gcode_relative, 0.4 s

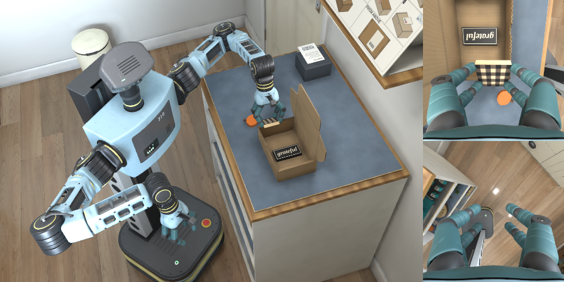R 393 -223 163, 21 0 -98, 0 -100 0, 40, tips 18 -28 131, 19 28 131, -19 28 131, -19 -28 131. L 374 324 129, 22 -18 -96, -66 -75 -1, 52, tips 18 34 130, 19 -35 131, -19 -27 130, -19 27 130. Base. Camera 928 -630 1422, -41 46 -78, 82 57 -10

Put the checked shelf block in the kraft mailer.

T2 G91 G1 X103.8 Y-43.3 Z-5.1 A10.0 B11.2 C1.4 S37.1
T2 M100 (thumb) 0.0 0.1 1.0
T2 M100 (ring) 0.0 1.0 1.0
